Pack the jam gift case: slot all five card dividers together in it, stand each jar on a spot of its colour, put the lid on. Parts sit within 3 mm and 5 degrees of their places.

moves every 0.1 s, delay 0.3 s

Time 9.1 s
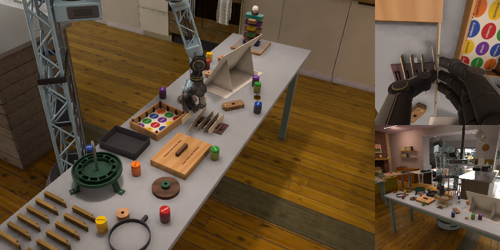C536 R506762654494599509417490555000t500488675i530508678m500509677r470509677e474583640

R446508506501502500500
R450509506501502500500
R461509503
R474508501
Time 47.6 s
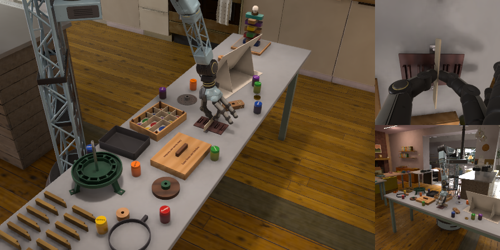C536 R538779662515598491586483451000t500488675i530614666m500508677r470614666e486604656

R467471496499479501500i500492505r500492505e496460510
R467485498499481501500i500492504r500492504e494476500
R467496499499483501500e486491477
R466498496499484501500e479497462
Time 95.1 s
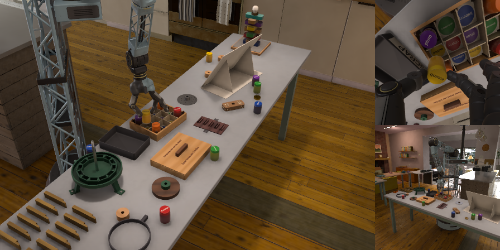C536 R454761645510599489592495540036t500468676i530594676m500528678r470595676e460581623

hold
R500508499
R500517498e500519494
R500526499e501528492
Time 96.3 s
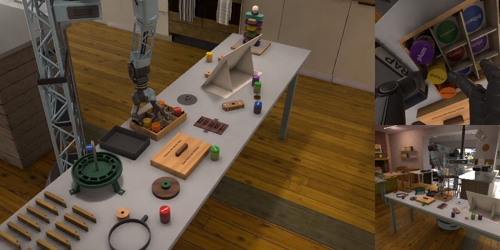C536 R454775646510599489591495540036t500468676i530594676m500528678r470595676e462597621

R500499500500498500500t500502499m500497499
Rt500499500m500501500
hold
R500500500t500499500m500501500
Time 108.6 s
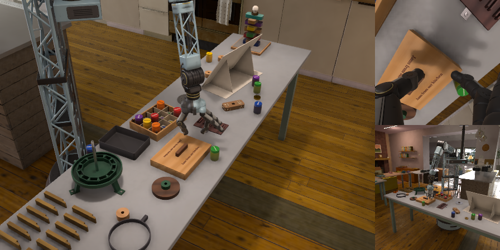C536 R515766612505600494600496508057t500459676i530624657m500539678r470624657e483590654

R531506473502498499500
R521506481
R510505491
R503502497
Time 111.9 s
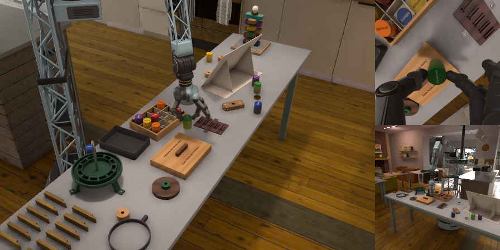C536 R499752626506600500599494515036t500468676i530596675m500527678r470599675e473571646

R447503545e477503467
R446503546r500497501e477510466
R446504545e479517467
R451507543e483525470
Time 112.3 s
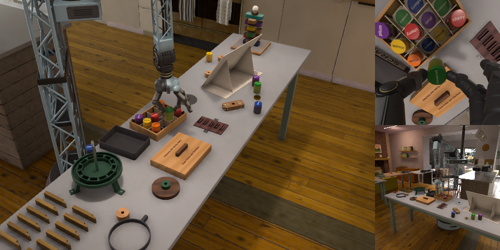C536 R477753644506600500599494515036t500468676i530595676m500527678r470597675e464569634

R457511538
R469515527
R481517517
R491513507
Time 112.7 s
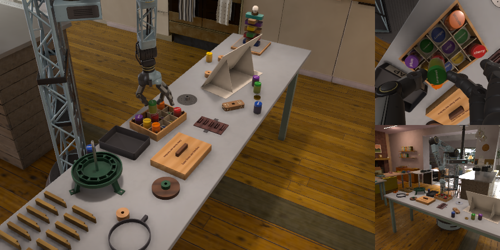C536 R459755660506600500599494515036t500468676i530595676m500527678r470594676e458575624

hold
hold
R500499500
R500500500
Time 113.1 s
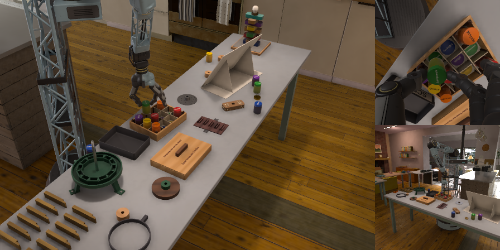C536 R452761666505600501599495515036t500468676i530595676m500527678r470594676e457587618

R500506500
R500514501500500501500
R500523501e506524500
R500528501e504531498
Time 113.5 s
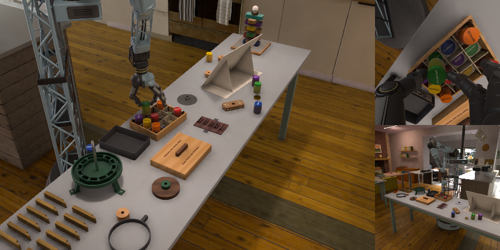C536 R452761666505600501599495515036t500468676i530595676m500527678r470594676e457587618

R500525500e501528496
R500517500e501519498
R500508500e499510498
R500503500e500504500
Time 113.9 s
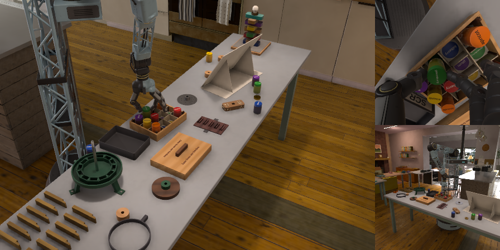C536 R451772666504600501599496515036t500468676i530595676m500527678r470594676e459598618

Re500500500
hold
Rt500507499m500491498
R500500500500499500500t500503499m500496499
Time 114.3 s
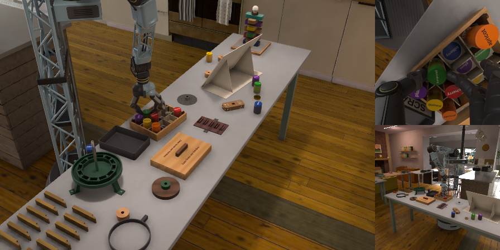C536 R452775666504600501599495515036t500468676i530595676m500527678r470594676e459601618

R500500500500498500500t500499500m500500499
Rm500501500
Rt500499500
Rt500499500
R500499500t500497500m500502500
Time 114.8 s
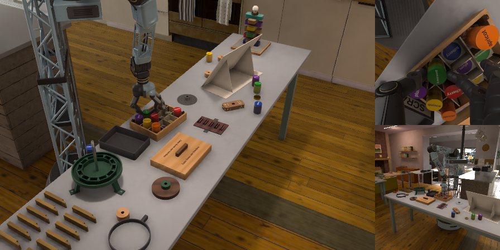C536 R452775666504600501599495516038t500468676i530595676m500529678r470594676e460601618

R500493500t500493500i500507497m500507500r500507497e499493500
R499485499499502500500t500491500i500518490m500511500r500516491e497485499
R492480490t500494500i500520488m500508500r500517491e488480492
R482482480500501500500i500518488r500516490e478479483
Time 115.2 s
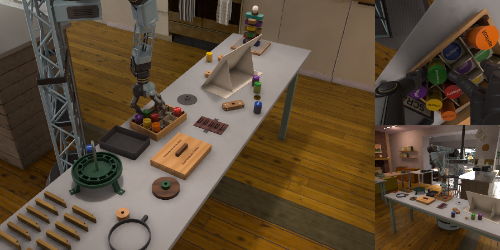C536 R452775666504600501599496516041t500466676i530595676m500530678r470594676e460601618

R472488468i500513490r500514490e467484474
R466494461i500509493r500512491e460490470
R464498457e455492468
R464499457i500503498r500504496
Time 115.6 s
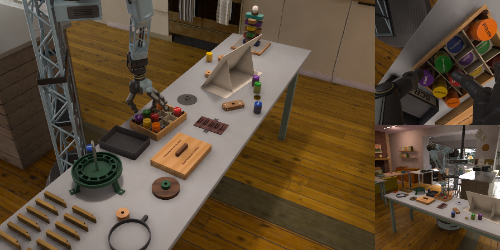C536 R447767660505600500599495515057t500459676i530617663m500539678r470614666e455594615

R463499456i500501499
R463500457r500501499
R464500457r500503497e453492478
R464500457i500503497r500503497
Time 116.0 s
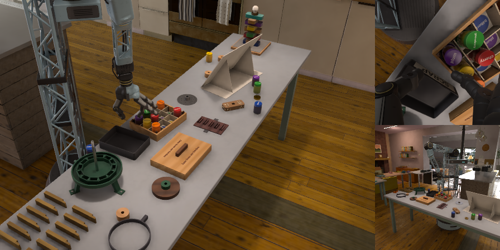C536 R433766643505600500599495515057t500459676i530625657m500539678r470623659e438590602

R464500457r500505496
R463501457
R464501458r500505496
R464501457500500499500r500504497
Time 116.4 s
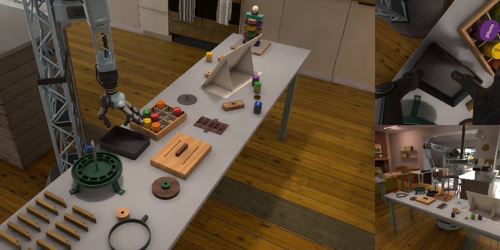C536 R418766625505600501599495515057t500459676i530621660m500539678r470620661e419587593

R465502459r500502498
R467505462i500504496
R474506470
R482506478
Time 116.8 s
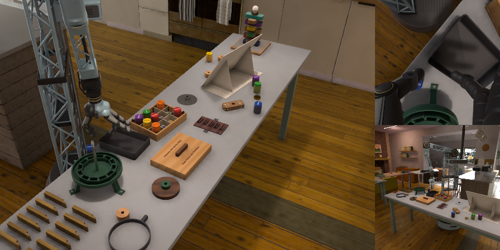C536 R403767607505600501599495515057t500459676i530622660m500539678r470625657e401584587

R491504488i500503497
R496502496
hold
hold
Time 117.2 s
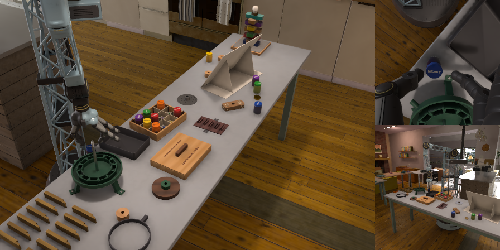C536 R393769596505600501599494515057t500459676i530622660m500539678r470623659e387585585

Ri500503497
hold
R501502500t500503500i500504496m500497500r500502498
R501507500501501500500t500505500m500495500
R501512499m500495500
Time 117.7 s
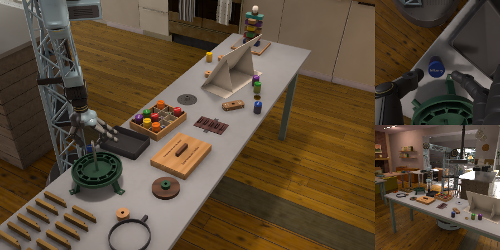C536 R393769595505600501599495515057t500459676i530621661m500539678r470623659e386585584

R501516500t500505500m500495500
R501516500t500505500m500495500
R500511500t500505500m500495500
Rt500499500m500495500e498504499
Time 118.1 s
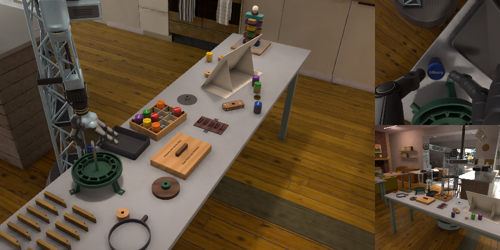C536 R393774595505600502599494514048t500464676i530620661m500534678r470622659e387590584

Rt500498500m500495500
R500500500t500501500m500498499
Rt500505499i500503497m500495498r500501499
Rt500508498i500499501m500491497r500497502
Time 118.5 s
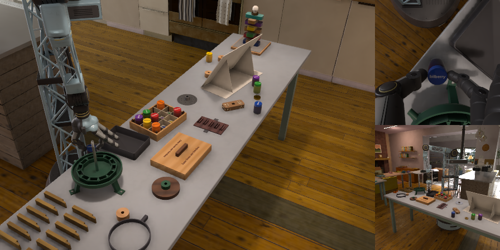C536 R393777595505600502599495514040t500466676i530620661m500530678r470622659e387592583

Rt500508498i500495504m500489497r500493506
R500497500i500493505m500489497r500492506
R500489500i500492506r500494504
R500477500500501500500i500492505r500495503
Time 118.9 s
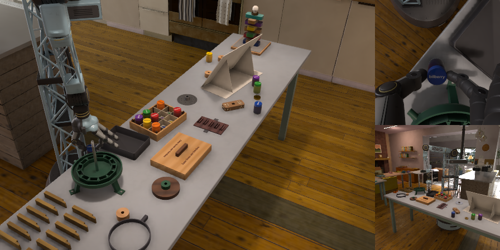C536 R393777595505600501599495514037t500467675i530618663m500528678r470618663e386593583

R500463501500503500500t500508498i500492505r500493504
R505453504500508501500r500492505
R516450511500517501500i500494503r500492505
R531458520500524500500i500494503r500493504e520459516
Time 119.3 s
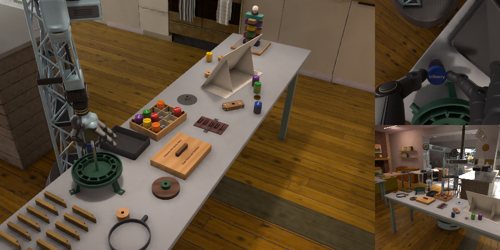C536 R393771595505600501599495513037t500468675i530609669m500527677r470610669e386588584

R543473528500527500500e529476514
R549487533500528500500i500494503r500498501
R552496535501529500500
R553500535501529500500i500496502r500498500
